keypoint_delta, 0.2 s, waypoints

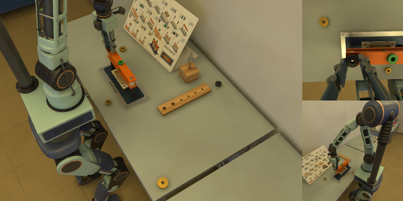R -200 1001 1034, 1 100 -2, 70 -2 -71, 29. Base. Camera 1168, -1 81 59, 100 1 0

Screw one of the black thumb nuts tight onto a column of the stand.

R500500500508500492491500510 B500500500
